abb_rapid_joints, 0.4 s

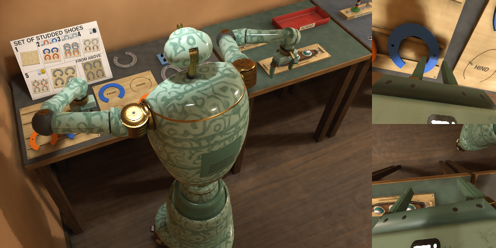R joints 86 16 88 121 53 125 0, 170 -574 111, 0 0 -100, 0 100 0, 110. L joints 109 68 -117 112 113 -87 63, 431 352 46, -1 0 -100, -11 -99 0, 38. Torso joints 314. Base. Camera -747 494 1303, 56 -32 -77, -51 -86 -1
T_ROB_R: MoveAbsJ [86.0,16.3,87.8,120.9,52.9,125.5,-0.4], vmax, fine, tool0;
T_ROB_R: g_MoveTo 110.0;
T_ROB_L: MoveAbsJ [108.6,67.5,-116.9,111.7,112.9,-86.6,62.6], vmax, fine, tool0;
T_ROB_L: g_MoveTo 37.7;
Set_torso [314.3];
Set_base [0.0,0.0,0.0];

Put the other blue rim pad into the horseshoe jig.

T_ROB_R: MoveAbsJ [85.6,16.2,88.0,120.8,53.3,125.5,-0.2], vmax, fine, tool0;
T_ROB_L: MoveAbsJ [105.4,66.1,-118.6,110.0,108.9,-81.5,60.9], vmax, fine, tool0;
Set_torso [316.3];
Set_base [0.1,0.1,0.0];
